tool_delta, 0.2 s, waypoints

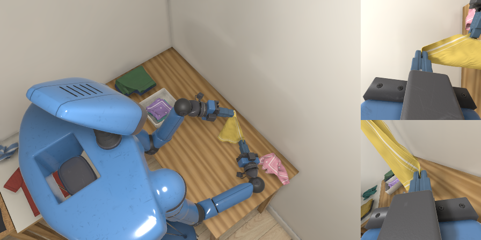R 243 1366 693, -18 3 98, 93 33 16, 4. L 168 1148 733, 94 34 5, -34 94 -1, 2. Base. Camera 2378, -4 85 52, 100 5 0

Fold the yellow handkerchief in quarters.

R500498501500500500496 L500500500500500500503 B500500500
